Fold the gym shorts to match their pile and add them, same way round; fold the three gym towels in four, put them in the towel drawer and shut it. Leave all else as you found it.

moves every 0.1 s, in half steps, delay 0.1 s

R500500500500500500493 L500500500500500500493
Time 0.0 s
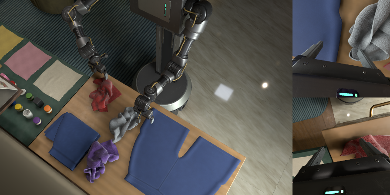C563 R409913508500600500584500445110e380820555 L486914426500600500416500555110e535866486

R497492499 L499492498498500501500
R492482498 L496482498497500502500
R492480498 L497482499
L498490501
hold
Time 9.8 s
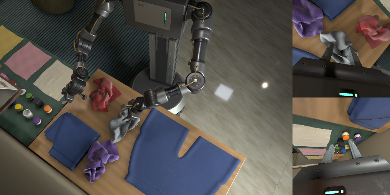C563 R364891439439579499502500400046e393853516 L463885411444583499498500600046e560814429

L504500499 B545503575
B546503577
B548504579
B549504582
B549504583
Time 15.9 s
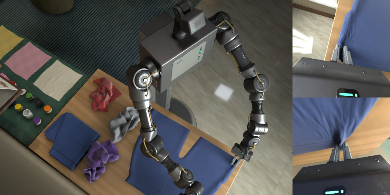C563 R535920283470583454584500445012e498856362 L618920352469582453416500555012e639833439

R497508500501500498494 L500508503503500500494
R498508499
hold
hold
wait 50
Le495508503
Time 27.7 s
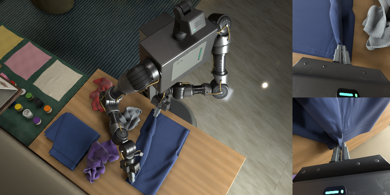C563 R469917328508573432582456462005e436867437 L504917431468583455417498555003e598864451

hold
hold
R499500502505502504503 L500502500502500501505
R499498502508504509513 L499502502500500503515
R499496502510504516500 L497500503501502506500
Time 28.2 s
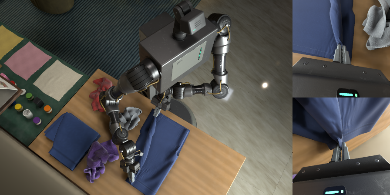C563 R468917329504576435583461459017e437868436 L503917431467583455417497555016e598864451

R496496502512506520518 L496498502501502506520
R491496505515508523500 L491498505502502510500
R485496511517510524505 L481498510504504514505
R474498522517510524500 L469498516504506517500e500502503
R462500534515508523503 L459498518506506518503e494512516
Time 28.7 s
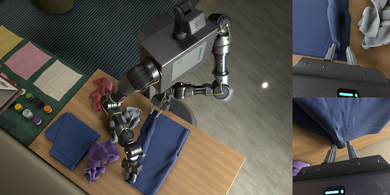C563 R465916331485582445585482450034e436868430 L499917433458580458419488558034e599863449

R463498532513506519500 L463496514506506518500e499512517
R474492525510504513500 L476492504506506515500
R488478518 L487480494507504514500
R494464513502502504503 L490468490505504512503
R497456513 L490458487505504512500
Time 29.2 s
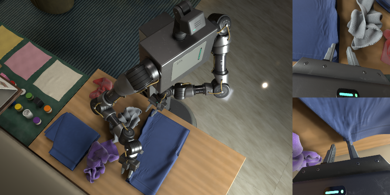C563 R459912338475584452584495447040e426861425 L493913434446576465424474560040e600865453

R498452509500500500500 L489456485505504509500
R501456508503500497500 L490458484505502507500e495494488
R505460509505500497503 L493462484505502504503
R507464511507500495500e578546531 L497466482505502504500
R505464509508500496500e573540518 L498466480505502504500
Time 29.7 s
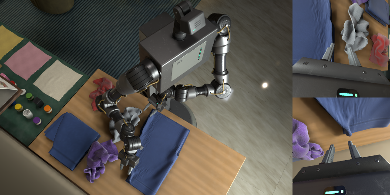C563 R460900340477586454584494447043e437868433 L491902430440574469428467560043e599864450

R505468509509500495500e556528502 L502468478503502503500
R505468509509500495503e534516490 L505470475503502503504
R507468511509500495500e524512486 L506470474
R507468511508500496500e515510481 L509470474503502503500
R507468514509500495500e512508479 L511470470503502503500
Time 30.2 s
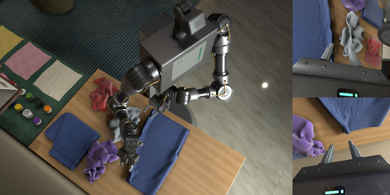C563 R462892343481590461584494446046e448873431 L492894423438574472429463561047e599860445

R508468512508500494503 L513472469503502503503
R508472512508500494500 L514474470
R507476511508500496500 L514478473504500501500
R505482509507500498500 L511482478
R503486505504500498500 L508486484502500501500
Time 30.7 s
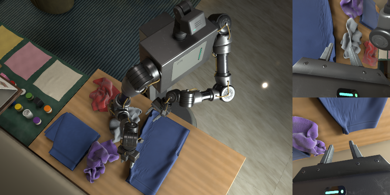C563 R463885346486593467584494446049e450874426 L496888416437573475431460560050e601854439

hold
L501498498
hold
hold
hold
Re501494506 L500502500e503496503
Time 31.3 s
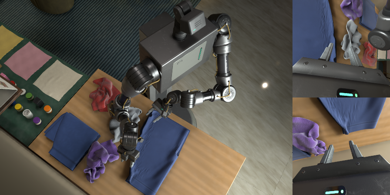C563 R464884346486594468584494446049e450875425 L496887415437573475431460560050e601854438

R502502501e504486511 Le505492509
Re506476518 Le506488515
Re508470522 Le505486519
Re509466523 Le506482521
R500500500e512464523 Le505478522
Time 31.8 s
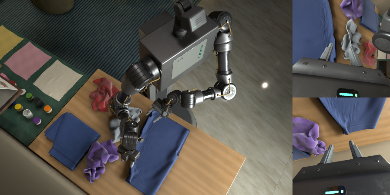C563 R464885347486594468584494446049e451868429 L496887415436573475431460560050e602850442

Re512462523 Le505476522
Re513462521 Le503476521
Re513466519 Le503476518
Re513470516 L502500501e503478515
R500498500e511476512 Le501482511
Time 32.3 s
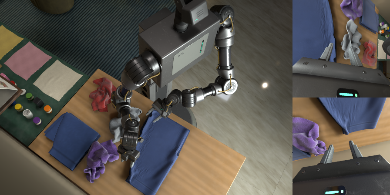C563 R464885347486594468584494446049e455859434 L496887415437573475431460560050e603844447

Re509482508
R500498500 L500498500
hold
hold
hold
R503498500 B500500499
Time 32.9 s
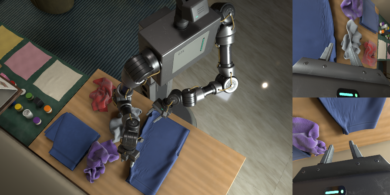C563 R464884347486594468584494446049e456857435 L496887415437573475431460560050e603842448

hold
L502500501 B500500497
R501500498 L503500500 B500500496
R504500498500498500500 B500500495
R507500498 L504500498500498500500 B500500495
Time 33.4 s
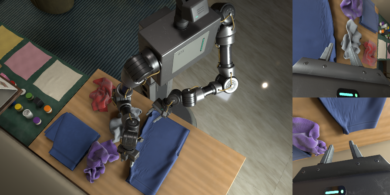C563 R463884347486594468584494445049e455857435 L496887415436573476431460561050e603842447

R508500496500498500500 L504500498 B500500494
R509498495500498500500 L504500498500498500500 B500500493
R512498494500498500500 L504498498500498500500 B500500492
R512500494500498500500 L507500498500498500500 B500500491
R514500495500496500500 L507500498500496500500 B500500491
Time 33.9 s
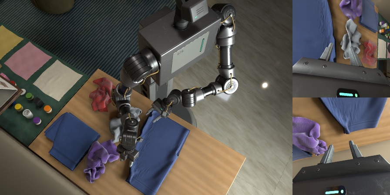C563 R462884347485594468583494445049e453857436 L495887415436573476432460561050e603842445

R516500495 L508500496500496500500 B500500490
R519500492500496500500 L510498497500496500500 B500500489
R519500491500496500500 L511500496500496500500 B500500488
R519500491500496500500 L509500494500496500500 B500500488
R521500491500496500500 L509500494500496500500 B500500487
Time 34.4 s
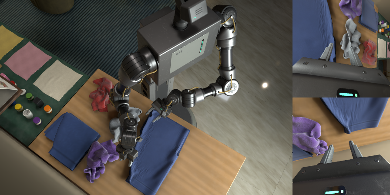C563 R461884348485594468583495444049e451857436 L495887415436573477432460562050e603843443

R522498489501494498500 L511498495500494500500 B500500486
R525498488501494498500 L512500496500494500500 B500500485
R527500489500494500500 L512500496500494500500 B500500485
R528500487500494500500 L513500494500494500500 B500500484
R527500487500494500500 L513500494500494500500 B500500483
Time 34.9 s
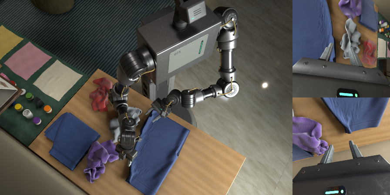C563 R460884348485594469583495444049e449858436 L495887416436573477432460562050e604843440

R530500486500494500500 L513500494500494500500 B500500482
R532500486500494500500 L514500492500494500500 B500500482
R534498485498492499500 L516500493500494500500 B500500482
R534498485498492499500 L517500494500492500500 B500500481
R534500484500492500500 L517500493500492500500 B500500480
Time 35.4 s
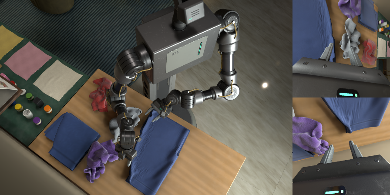C563 R460884348485594469582494444049e447858436 L494887416436573478433460562050e604844437

R535500485500492500500 L517500493500492500500 B500500480
R536500482500492500500 L518498491500492500500 B500500479
R537500483500492500500 L518498491500492500500 B500500479
R540498481501492498500 L518500491500492500500 B500500478
R541498481501492498500 L519500491500492500500 B500500477
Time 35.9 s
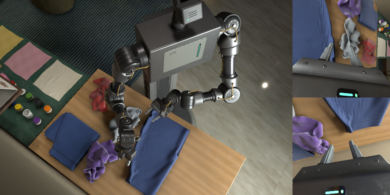C563 R459884349485594469582495443049e445858435 L494887416436573478433460563050e605845432

R541500481500490500500 L519500491500490500500e517498505 B500500477
R540500482500490500500 L519500491500490500500e519498506 B500500477
R542500480500490500500 L521500491498490499500e519500507 B500500477
R544500480500490500500 L521500491500490500500 B500500476
R543500479500490500500 L520500490500490500500 B500500476
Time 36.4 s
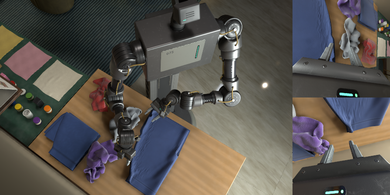C563 R459884349485594469582495443049e443858435 L494887416436573478433461563050e605845427

R545500479500490500500 L523500489500490500500 B500500476
R546498479500490500500 L522500490500492500500 B500500476
R545498480500490500500 L522500490499490502500 B500500475
R545500479499490498500 L521500491500490500500 B500500474
R545500478499490498500 L521500491500490500500 B500500475
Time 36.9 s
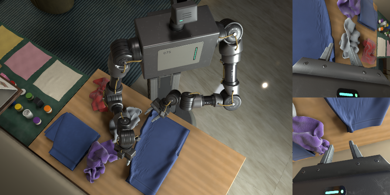C563 R458884349485594469582495443049e443858436 L493887416435573478434460563050e605846422

R546500478500490500500 L521498488500490500500 B500500474
R548500477500490500500 L523500488500490500500 B500500474
R547500476500490500500 L522500490500490500500 B500500474
R549498476500490500500 L524500490500488500500 B500500474
R548498477500488500500 L524500489498490500500e521500505 B500500475
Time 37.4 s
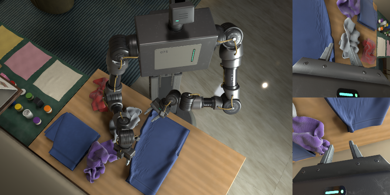C563 R458884349484594469581495442049e442858436 L493887416435573479434460563050e605846417

R549500478500488498500 L524500489498490500500e522500503 B500500474
R549500477500490498500 L523500489500490500500e522500504 B500500474
R548500476500490500500 L523500490500490500500e521502508 B500500474
R548500477500490500500 L523500490500488500500e521500510 B500500475
R549500477500488500500 L523500489500488500500 B500500474
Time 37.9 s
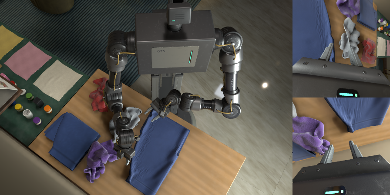C563 R458885349484594469581495442049e443857437 L493887416435573478434460564050e604846410

R547498476498488500500 L522498489500490500500 B500500474
R546500477500490500500 L522500488500490500500 B500500474
R548500478500490498500 L522500490500490500500 B500500475
R549498477500490498500 L522500489500490500500 B500500476
R547500478500490500500 L524500489498490500500 B500500476
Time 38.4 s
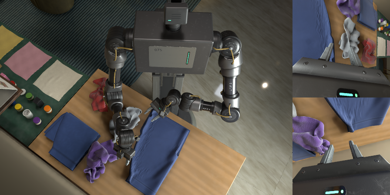C563 R458885349485594469582494442049e444856437 L493887416435573479434460564050e603846405

R547500479500490500500 L521500491498490500500 B500500476
R544500478500490500500 L521500490500490500500 B500500476
R542498478500490500500 L521500490500490500500 B500500476
R544500479500490500500 L521500490500490500500 B500500476
R546498480500490500500 L521500489500490500500 B500500477
